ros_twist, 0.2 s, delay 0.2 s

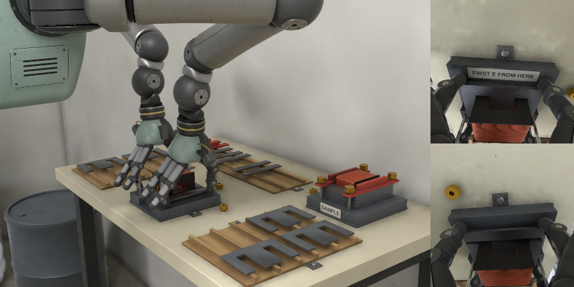R 358 -81 40, 1 15 -99, -100 -1 -1, 97, tips 0 -58 145, 23 101 131, 0 57 146, -23 100 132. L 355 44 40, 0 -14 -99, 100 1 0, 97, tips 0 58 145, 23 -101 130, 0 -57 147, -23 -99 132. Base. Camera -222 -1081 470, 53 81 -27, 83 -55 -3

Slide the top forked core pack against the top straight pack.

right_twist: {linear: {x: -0.002, y: 0.003, z: 0.001}, angular: {x: 0.00, y: 0.00, z: 0.00}}
right_gripper: {position: 0.099}
right_thumb: {thumb_x: 0.000, thumb_y: 0.000, thumb_z: 0.000}
right_index: {index_x: 0.000, index_y: 0.000, index_z: 0.000}
right_middle: {middle_x: 0.000, middle_y: 0.000, middle_z: 0.000}
right_ring: {ring_x: 0.000, ring_y: 0.006, ring_z: -0.006}
left_twist: {linear: {x: 0.000, y: 0.000, z: 0.000}, angular: {x: 0.00, y: 0.00, z: 0.00}}
left_gripper: {position: 0.098}
left_thumb: {thumb_x: 0.000, thumb_y: -0.002, thumb_z: 0.005}
left_index: {index_x: 0.000, index_y: 0.000, index_z: 0.000}
left_middle: {middle_x: 0.000, middle_y: 0.000, middle_z: 0.000}
left_ring: {ring_x: 0.000, ring_y: 0.005, ring_z: 0.002}
cmd_vel: {linear: {x: 0.000, y: 0.000}, angular: {z: 0.00}}
